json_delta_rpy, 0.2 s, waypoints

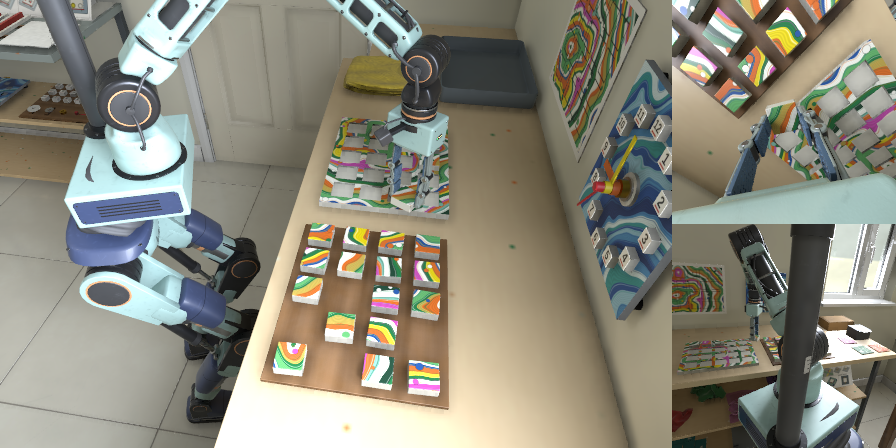R 545 -153 83, -1 -1 -100, -66 75 0, 47. Camera 270 -843 712, 13 70 -70, 98 -18 -1

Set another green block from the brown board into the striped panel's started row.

{"arm": {"position": {"x": 42.7, "y": 49.5, "z": -5.7}, "rotation": {"roll": 0.3, "pitch": -0.5, "yaw": 15.4}, "grip": 0.28}}
